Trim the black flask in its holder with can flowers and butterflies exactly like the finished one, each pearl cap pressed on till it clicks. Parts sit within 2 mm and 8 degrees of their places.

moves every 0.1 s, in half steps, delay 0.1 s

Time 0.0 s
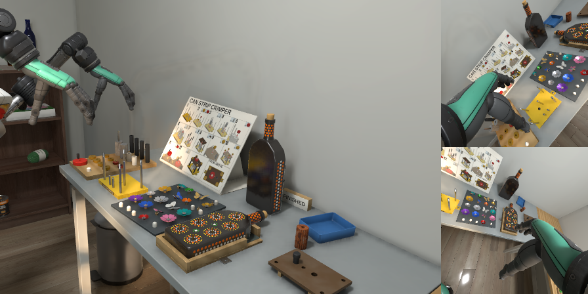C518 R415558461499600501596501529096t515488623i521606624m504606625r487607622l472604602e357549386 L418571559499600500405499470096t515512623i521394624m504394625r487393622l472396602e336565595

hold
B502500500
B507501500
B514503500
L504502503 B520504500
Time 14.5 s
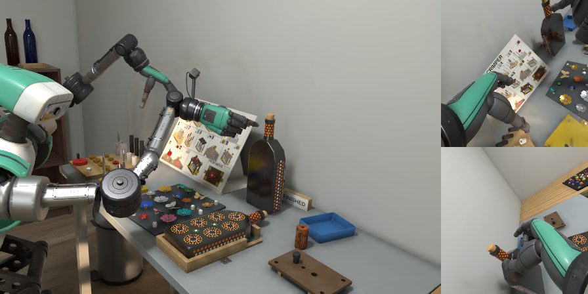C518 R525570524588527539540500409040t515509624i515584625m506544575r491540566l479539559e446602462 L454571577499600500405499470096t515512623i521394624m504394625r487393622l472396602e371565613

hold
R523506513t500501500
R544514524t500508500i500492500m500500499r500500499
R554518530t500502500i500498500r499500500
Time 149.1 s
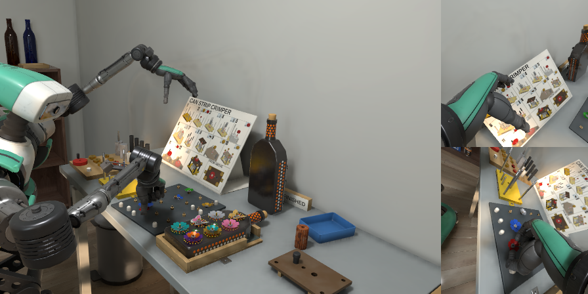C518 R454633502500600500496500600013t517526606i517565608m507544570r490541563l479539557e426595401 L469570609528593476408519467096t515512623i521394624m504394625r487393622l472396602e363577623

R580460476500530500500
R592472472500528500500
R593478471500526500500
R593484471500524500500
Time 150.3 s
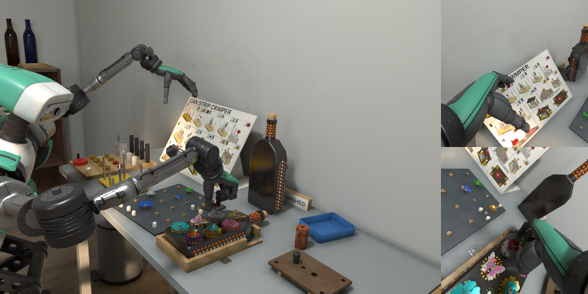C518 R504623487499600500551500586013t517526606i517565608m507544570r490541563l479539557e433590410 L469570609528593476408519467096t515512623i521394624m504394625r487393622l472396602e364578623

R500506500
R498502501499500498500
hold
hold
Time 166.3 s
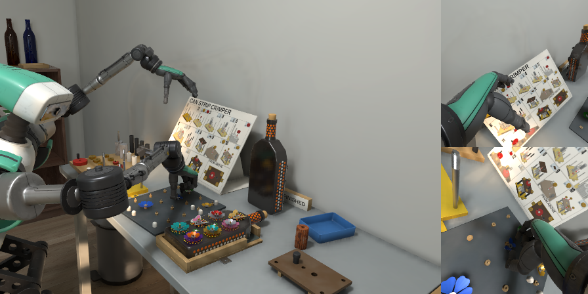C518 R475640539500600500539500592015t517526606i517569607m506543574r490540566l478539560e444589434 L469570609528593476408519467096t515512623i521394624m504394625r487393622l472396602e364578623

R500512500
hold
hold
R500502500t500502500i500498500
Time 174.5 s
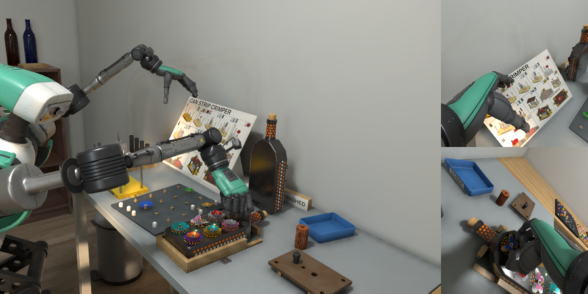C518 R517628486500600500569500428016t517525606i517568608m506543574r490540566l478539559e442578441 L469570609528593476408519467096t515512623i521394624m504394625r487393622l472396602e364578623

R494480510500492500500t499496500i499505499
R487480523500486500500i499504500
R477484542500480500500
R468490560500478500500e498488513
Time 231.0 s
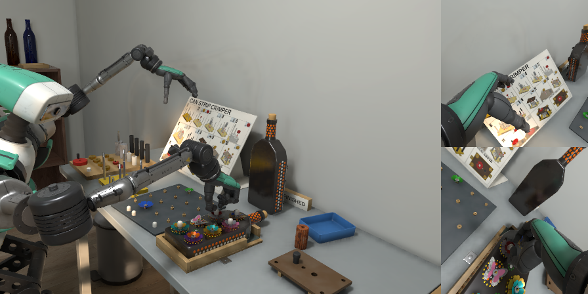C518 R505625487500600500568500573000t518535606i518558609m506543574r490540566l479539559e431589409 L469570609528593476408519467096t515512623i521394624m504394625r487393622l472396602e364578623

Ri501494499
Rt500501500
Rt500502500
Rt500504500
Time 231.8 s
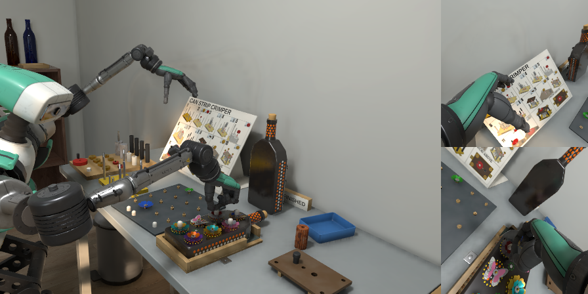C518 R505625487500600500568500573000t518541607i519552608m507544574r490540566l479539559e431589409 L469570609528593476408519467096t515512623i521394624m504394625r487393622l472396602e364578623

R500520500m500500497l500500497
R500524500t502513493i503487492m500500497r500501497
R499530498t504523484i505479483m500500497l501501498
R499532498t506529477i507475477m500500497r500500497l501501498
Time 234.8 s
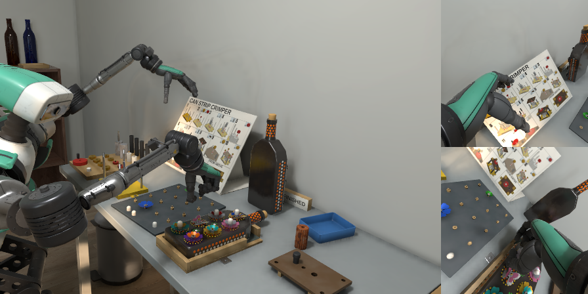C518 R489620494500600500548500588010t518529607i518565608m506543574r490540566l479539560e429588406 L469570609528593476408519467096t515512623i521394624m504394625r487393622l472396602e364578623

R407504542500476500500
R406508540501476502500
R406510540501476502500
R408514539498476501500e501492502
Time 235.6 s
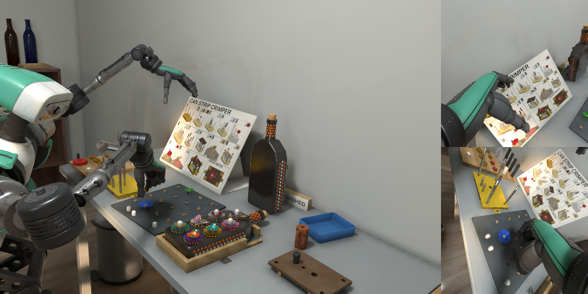C518 R450626511500600500513500599010t518529607i518565608m506543574r490540566l479539560e428588405 L469570609528593476408519467096t515512623i521394624m504394625r487393622l472396602e364578623

R443546525500472500500
R464544517500480500500
R483534507e504504503
R496520500501498502500
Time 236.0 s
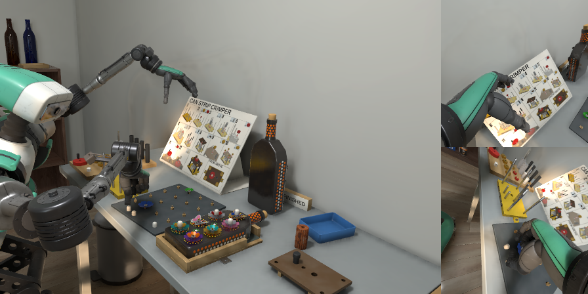C518 R439635516501600500497500600010t518529607i518565608m506543574r490540566l479539560e431591408 L469570609528593476408519467096t515512623i521394624m504394625r487393622l472396602e364578623

R500508500
R500502500
hold
hold
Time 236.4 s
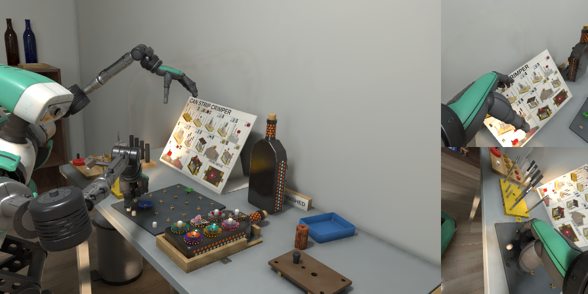C518 R438637516500600500496500600010t518529607i518565608m506543574r490540566l479539560e431591408 L469570609528593476408519467096t515512623i521394624m504394625r487393622l472396602e364578623

hold
R501508502
R499514503
R499516503
R498514501
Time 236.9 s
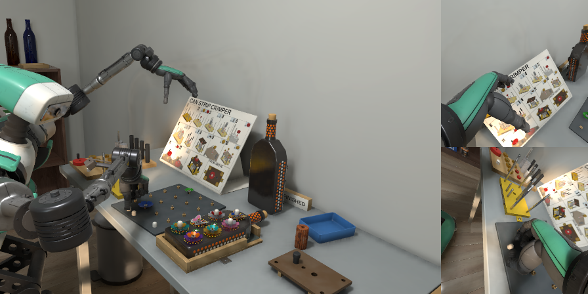C518 R439639516500600500496500600010t518529607i518565608m506543574r490540566l479539560e432592408 L469570609528593476408519467096t515512623i521394624m504394625r487393622l472396602e364578623

R500512500
R499508498
hold
hold
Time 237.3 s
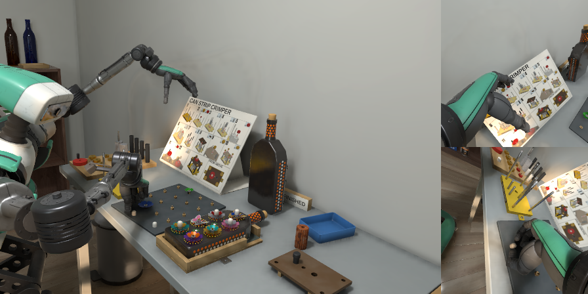C518 R438641516500600500496500600010t518529607i518565608m506543574r490540566l479539560e432593408 L469570609528593476408519467096t515512623i521394624m504394625r487393622l472396602e364578623

Rt500503500i500497500
Rt499505500i500495500
hold
Rt500503500i501495500
Ri500495500
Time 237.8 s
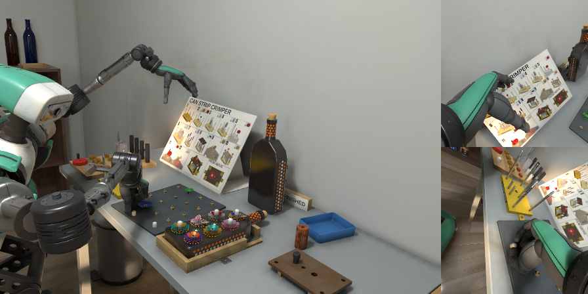C518 R438642516500600500496500600005t517533607i518561608m506543574r490540566l479539560e432593408 L469570609528593476408519467096t515512623i521394624m504394625r487393622l472396602e364578623

Rt500501500i500495500
Rt500498500i500499500
Rt500500498i500498498m500500499r500500499l500501499
Rm500500497r500500497l500500498
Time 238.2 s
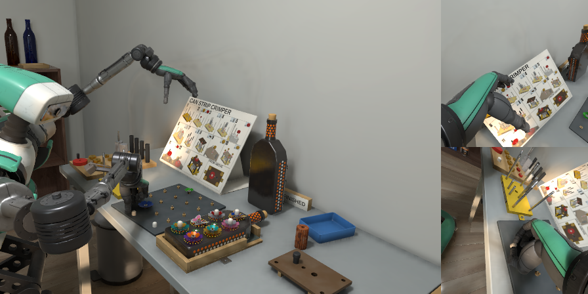C518 R438641516500600500496500600002t517533607i518558608m506543574r490540566l479539560e432593408 L469570609528593476408519467096t515512623i521394624m504394625r487393622l472396602e364578623

Rt500502499i500497499l500500497
Rm500500497r500500497
Rm500500497l500501498
Rr500501498
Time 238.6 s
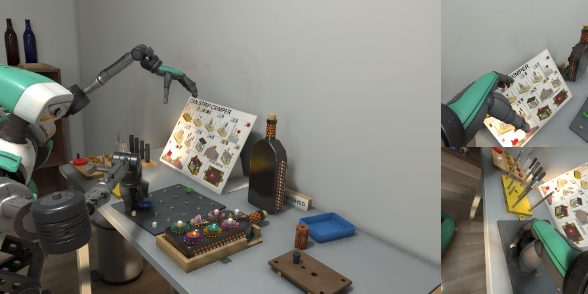C518 R438642516500600500496500600002t517534606i518557608m506543571r490540563l479539557e432593408 L469570609528593476408519467096t515512623i521394624m504394625r487393622l472396602e364578623

R500498500
R500492500
R500482500
R498470501
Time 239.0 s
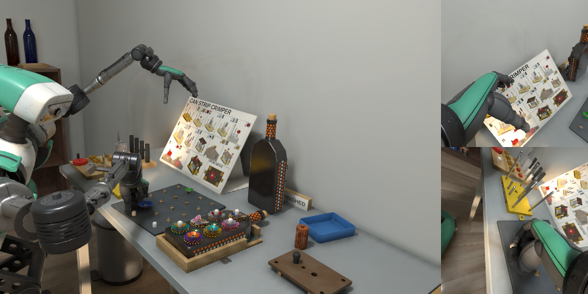C518 R438641516500600500496500600001t517534606i518557608m506543568r490541561l478540556e432592408 L469570609528593476408519467096t515512623i521394624m504394625r487393622l472396602e364578623

R501458497
R519444485
R540438472
R557446459e484490483
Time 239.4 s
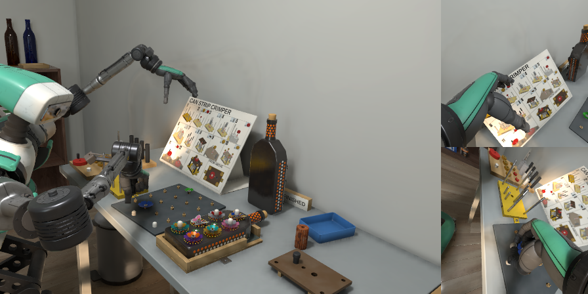C518 R440632515500600500497500600001t517534606i518557608m506543568r490541561l478540556e431591408 L469570609528593476408519467096t515512623i521394624m504394625r487393622l472396602e364578623

R571456449
R579468445
R583476443
R585484442
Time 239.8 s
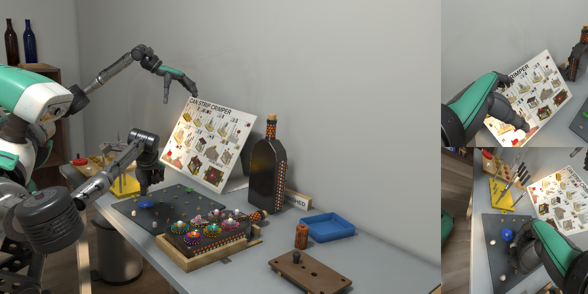C518 R454623505500600501497499600001t517534606i518557608m506543568r490541561l478540556e428590404 L469570609528593476408519467096t515512623i521394624m504394625r487393622l472396602e364578623

R585486442
R582492441e501496502
R582494441
R585496442
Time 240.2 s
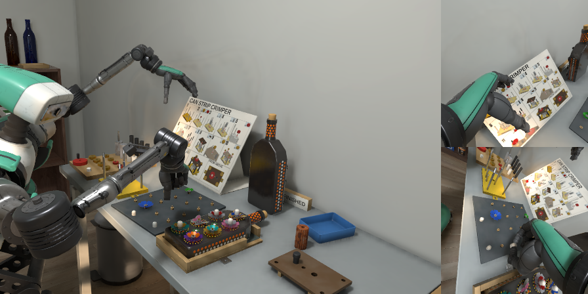C518 R472620493499600501496499600001t517534606i518557608m506543568r490541561l478540556e428591403 L469570609528593476408519467096t515512623i521394624m504394625r487393622l472396602e364578623

R581504444
R571510451
R555516462
R530520480
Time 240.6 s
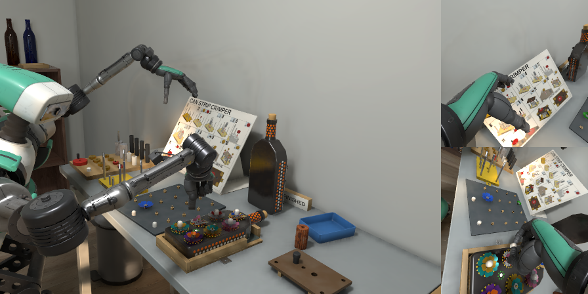C518 R489621481500600501497499600001t517534606i518557608m506543568r490541561l478540556e430592406 L469570609528593476408519467096t515512623i521394624m504394625r487393622l472396602e364578623

R510522493
R500516500
hold
hold
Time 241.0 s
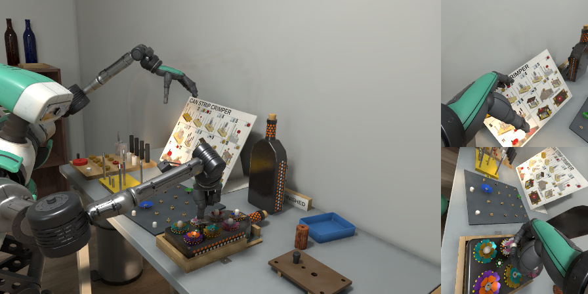C518 R493625478500600500496500600001t517534606i518557608m506543568r490541561l478540556e431593407 L469570609528593476408519467096t515512623i521394624m504394625r487393622l472396602e364578623

hold
R500502500
R499504503
R499506503
R498504501
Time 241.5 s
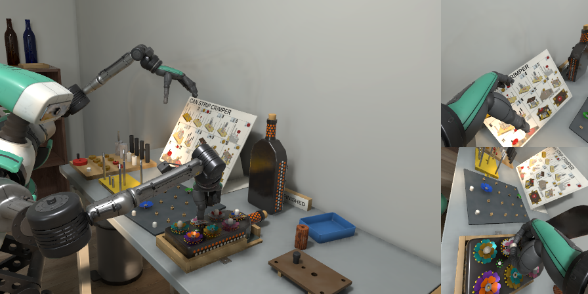C518 R493625479500600500497500600001t517534606i518557608m506543568r490541561l478540556e431594407 L469570609528593476408519467096t515512623i521394624m504394625r487393622l472396602e364578623

R500506500
R500506500
R500504500
hold
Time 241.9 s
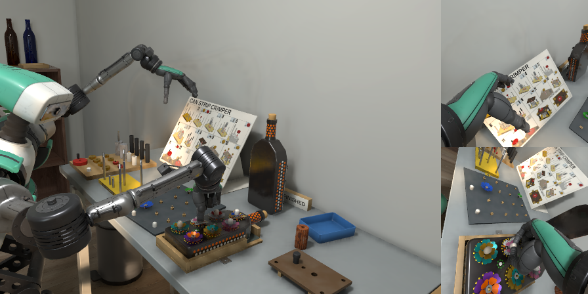C518 R493627479500600500497500600001t517534606i518557608m506543568r490541561l478540556e431594407 L469570609528593476408519467096t515512623i521394624m504394625r487393622l472396602e364578623

hold
Rt500501500
Ri500499500
Rt500499500i500501500
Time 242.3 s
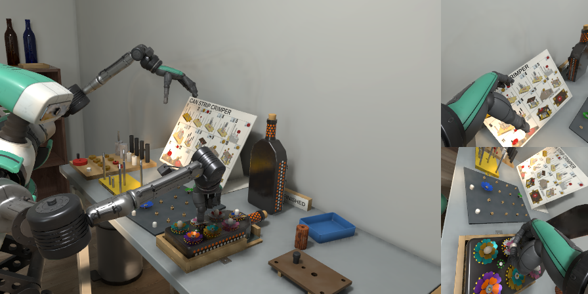C518 R493627479500600500497500600001t517534606i518557608m506543568r490541561l478540556e431594407 L469570609528593476408519467096t515512623i521394624m504394625r487393622l472396602e364578623

Ri500502500
Rt500498500i500502500
Rt500497500i500502500
hold
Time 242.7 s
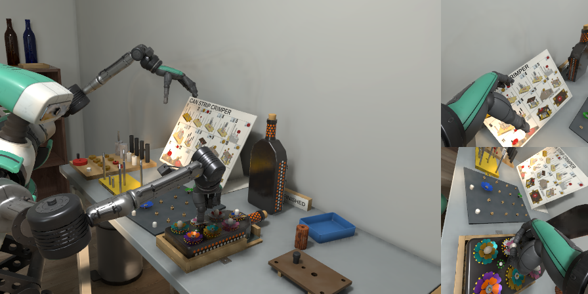C518 R493627479500600500497500600004t517532606i518559608m506543568r490541561l478540556e431594407 L469570609528593476408519467096t515512623i521394624m504394625r487393622l472396602e364578623

Rt500500499i499503500m500500502r500500502l500500501
Rt500502500m500500504l500500502
R499494498m500500504r500499503l501499503
R499490498r500500502
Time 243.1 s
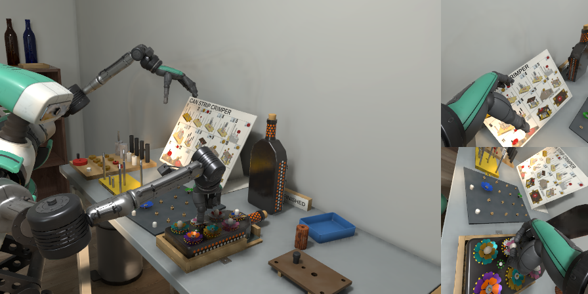C518 R493627479500600500497500600006t517532606i518562608m506543571r491541563l478540557e431594407 L469570609528593476408519467096t515512623i521394624m504394625r487393622l472396602e364578623

R500488500m500500502r499500502
R501488502i500499499l500500501
Rr500500501
hold
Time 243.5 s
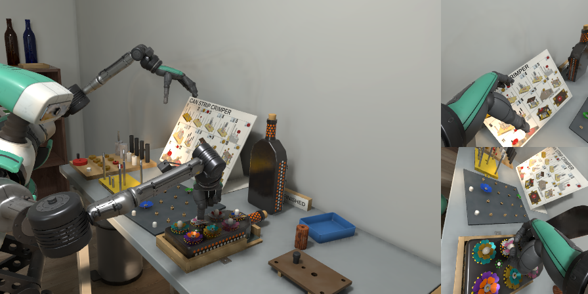C518 R494625479500600500497500600005t517532606i518562608m506543573r490541565l479539559e431594407 L469570609528593476408519467096t515512623i521394624m504394625r487393622l472396602e364578623

hold
Rt500504500i500495500m500501501
hold
Rt500504500i501495500
Ri501495500
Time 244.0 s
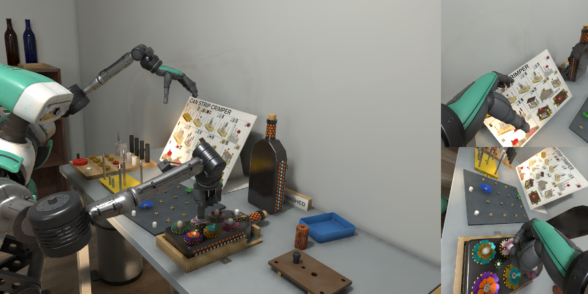C518 R494625479500600500497500600000t517536606i518558608m506544574r490541565l479539559e431594407 L469570609528593476408519467096t515512623i521394624m504394625r487393622l472396602e364578623

Ri501495500
Rt500501500i500495500
Rt500502500
Rt500504500
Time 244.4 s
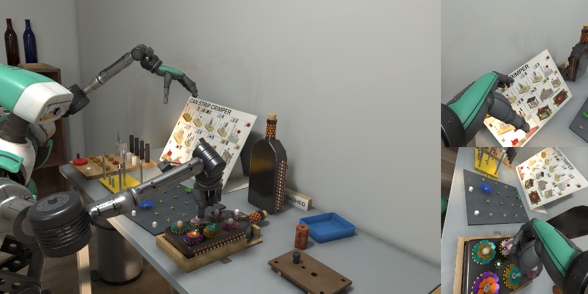C518 R494625479500600500497500600000t517538606i519552608m506544574r490541565l479539559e431594407 L469570609528593476408519467096t515512623i521394624m504394625r487393622l472396602e364578623

R500502500t500504500
R500506500t500502499
R499512498t501508495i502490494m500500499r500500499l500500499
R499518498t504519486i505481485m500500497r500500497l500500498e499496498
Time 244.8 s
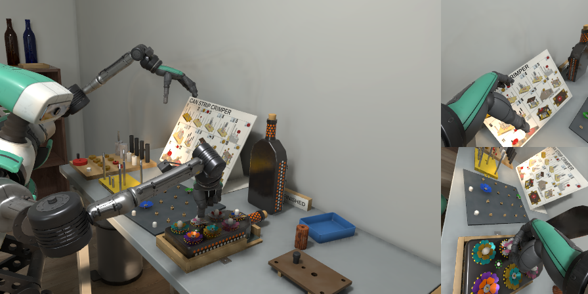C518 R494625479500600501497500600000t517540606i519552608m506544574r490541565l479539559e431594407 L469570609528593476408519467096t515512623i521394624m504394625r487393622l472396602e364578623

R499524498t506528476i507474475m500500497l501500497e498502496
R499528498i507474476m500500497r500500497e502506499
R502532499m500500497r500500497l501501497
R500534500i507474477m500500497
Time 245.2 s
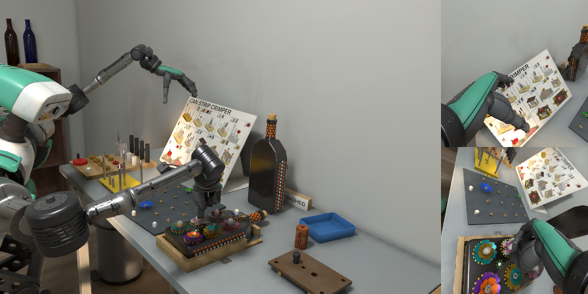C518 R494626479501600501497499600000t517541605i520551606m506544570r490541562l479539556e431593407 L469570609528593476408519467096t515512623i521394624m504394625r487393622l472396602e364578623

Rm500500497r500500497l500500498
R502536499m500500497l500500498
R502530499m500500497r500501497l500500498
R500522500t505526479i506475479m500500497l500501498
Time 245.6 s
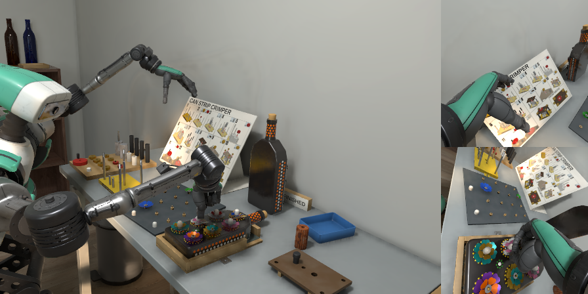C518 R494626479501600501497499600000t517542604i519551606m506544567r491541559l479540553e431593407 L468570609528593476408519467096t515512623i521394624m504394625r487393622l472396602e364578623

R500514500t504522483i505478483m500500497r499501497l500501498
R500506500t504518487i505482487m500500497l500501498
R500502500t503515489i504485489m500500499l500500499
R500500500t501504495i501497496m500499504r500499504l500500502
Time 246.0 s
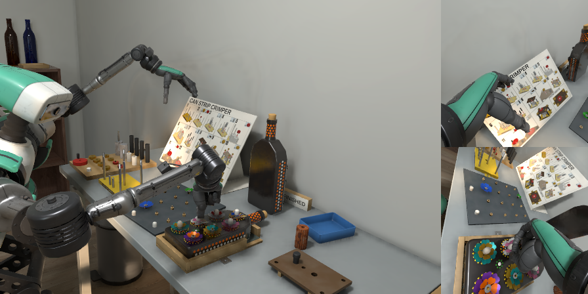C518 R494626479500600501497500600000t517541605i519551606m506544563r490542556l478541551e431593407 L469570609528593476408519467096t515512623i521394624m504394625r487393622l472396602e364578623

R500494500t500491501i499511501m500499510r500499509l501498507
R500488500t500485501i498517502r500499508
R500488500l500499503
R498494501t500493501i499507501m500501503r500500502l500500502
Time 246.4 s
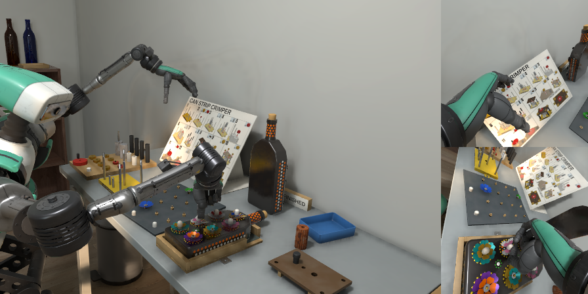C518 R494624479500600500497500600008t517531605i518564607m507543572r490540564l479539557e431593408 L469570609528593476408519467096t515512623i521394624m504394625r487393622l472396602e364578623

Ri500501500r500500502
Rt500500501i500499500
Rt500501500l500500501
R499496498t500501500i500499500
R497490499500498500500
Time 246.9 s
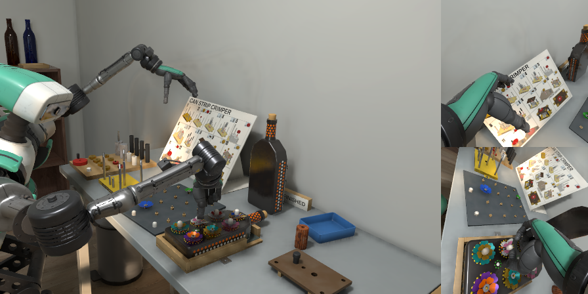C518 R494624479500600500497500600013t517527606i518567608m507544574r490540566l479539559e431593408 L469570609528593476408519467096t515512623i521394624m504394625r487393622l472396602e364578623

R489486506500496500500
R478486514500494500500t500501500i500499500
R459490526500490500500
R442492535500490500500
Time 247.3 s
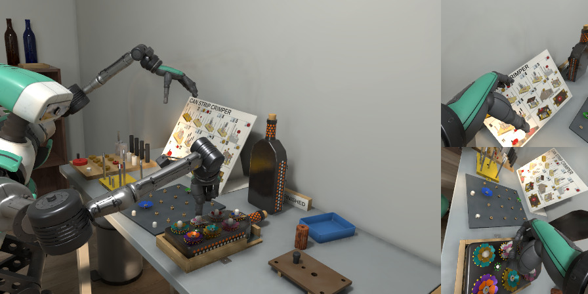C518 R491621480500600500494500600012t517528606i518566608m507544574r490540566l478539559e431592408 L469570609528593476408519467096t515512623i521394624m504394625r487393622l472396602e364578623

R428498543498490501500e488496486
R419500547500490500500e489492488
R416504551500490500500e490494489
R414508552501490502500
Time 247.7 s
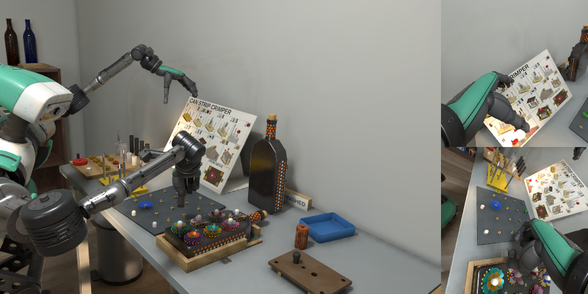C518 R477621489501600500486500599011t517528606i518565608m507544574r490540566l478539559e429591405 L469570609527593476408519467096t515512623i521394624m504394625r487393622l472396602e364578623

R414514552501490502500
R416520551501490502500
R420526549500490500500
R423534547500490500500
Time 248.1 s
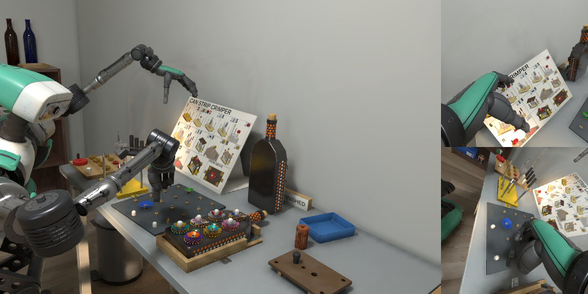C518 R459623500500600500479500598011t517528606i518565608m507544574r490540566l478539559e429592405 L469570609528593476408519467096t515512623i521394624m504394625r487393622l472396602e364578623

R435542539501490502500e508500511
R451548528501490502500
R473544517502492499500
R488534507
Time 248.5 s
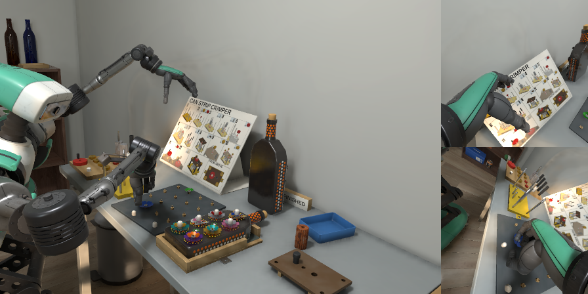C518 R445632508500600499472501596011t517528606i518565608m507544574r490540566l478539559e430592406 L469570609528593476408519467096t515512623i521394624m504394625r487393622l472396602e364577623

R496520502
R500510500
hold
hold
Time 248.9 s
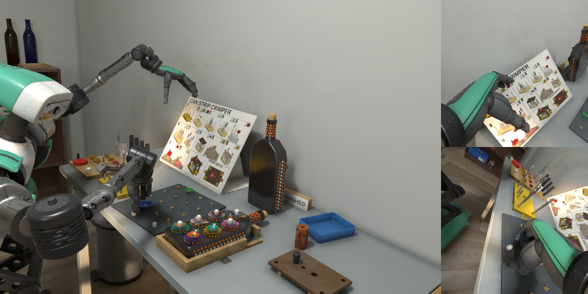C518 R443637509500600500470500595011t517528606i518565608m507544574r490540566l478539559e431594407 L469570609528593476408519467096t515512623i521394624m504394625r487393622l472396602e364578623

hold
R500506500
R501514502
R501518502
R500516500
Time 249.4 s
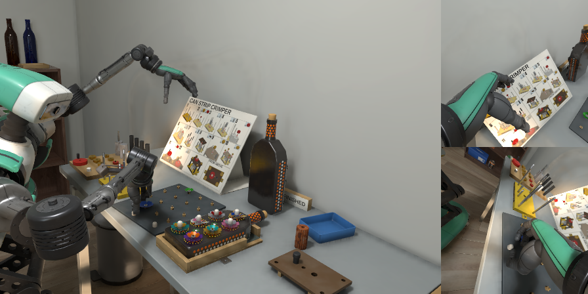C518 R444639509500600500470500596011t517528606i518565608m507544574r490540566l478539559e431595407 L469570609528593476408519467096t515512623i521394624m504394625r487393622l472396602e364578623

R499512498
R499506498
R500502500
hold
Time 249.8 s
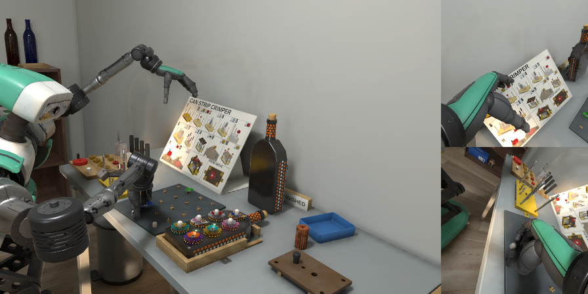C518 R444641509500600500470500596011t517528606i518565608m507544574r490540566l478539559e431596407 L469570609528593476408519467096t515512623i521394624m504394625r487393622l472396602e364578623

Rt500504500i500495500
hold
Rt500504500i500495500
Ri501495500
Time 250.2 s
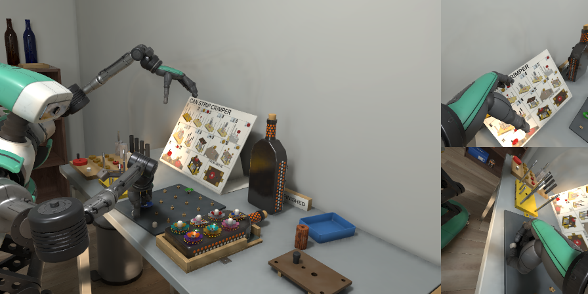C518 R444642509500600500470500596006t517532606i518561608m507544574r490540566l478539559e431596407 L469570609528593476408519467096t515512623i521394624m504394625r487393622l472396602e364578623

Rt500502500i501495500
Rt500502500i501495500
Rt500499499i500499499
Rt500501498i500499498m500500498r500500498l501500499
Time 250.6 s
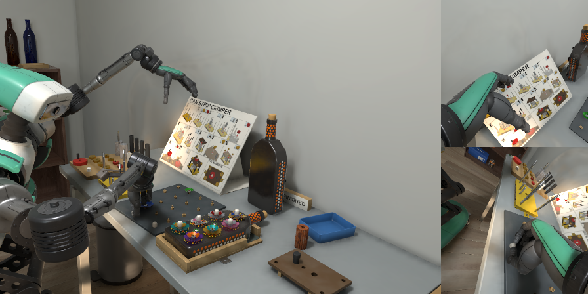C518 R444641510500600500470500596002t517533607i519557609m507544574r490540566l478539559e431596407 L469570609528593476408519467096t515512623i521394624m504394625r487393622l472396602e364578623

Rm500500497r500500497l501501498
Rt500503499i500498499m500500497r500500497l501500497
Ri500497500m500500497r500500497l500500498
Rm500500497r500501498l500501498
